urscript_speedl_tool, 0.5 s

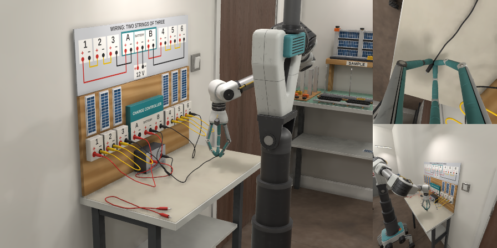R 140 774 2245, 0 100 1, -79 -1 62, 4, tips 0 -13 199, 3 2 198, -7 5 199. Base. Camera 1631, 0 27 96, 100 0 0

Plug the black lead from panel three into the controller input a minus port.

speedl(in_tool([0.162, 0.008, -0.145, -0.02, -0.06, -1.00]), a=5)
rq_move(255)
set_thumb([0.000, 0.000, 0.000])
set_index([0.000, 0.000, 0.000])
set_middle([0.000, 0.000, 0.000])
set_base([0.000, 0.000, 0.000])
